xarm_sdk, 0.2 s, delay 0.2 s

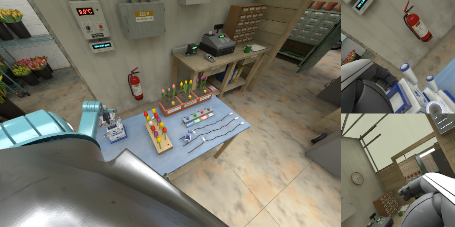R 435 -153 855, 57 79 -22, 81 -51 28, 96, tips 15 -12 123, 21 106 124, 4 106 125. L 238 646 197, -5 3 -100, -48 -88 0, 56, tips 15 -10 124, 21 -81 126, 4 -82 125. Base. Head 34 49. Camera 83 44 777, 55 37 -75, 56 -83 0
right.set_servo_cartesian([434.6, -152.9, 854.5, 128.5, -69.4, 107.4])
right.set_gripper_position(850)
right.move_thumb(15.0, -12.0, 123.1)
right.move_index(21.2, 105.6, 124.3)
right.move_middle(4.0, 106.3, 125.3)
left.set_servo_cartesian([237.9, 646.2, 197.1, -179.9, 3.5, -28.6])
left.set_gripper_position(497)
left.move_thumb(15.3, -10.4, 124.4)
left.move_index(20.7, -81.3, 125.6)
left.move_middle(3.7, -81.8, 125.3)
base.move(0.0, 0.0, 0.0)
head.move(34.3, 48.6)

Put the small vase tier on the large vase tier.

right.set_servo_cartesian([434.6, -153.0, 854.5, 128.5, -69.4, 107.4])
left.set_servo_cartesian([238.6, 646.7, 178.7, -179.9, 3.5, -28.6])
left.set_gripper_position(368)
left.move_thumb(16.5, -37.3, 119.8)
left.move_index(20.2, -62.9, 122.7)
left.move_middle(4.1, -71.5, 123.4)
base.move(0.0, -0.2, 0.0)
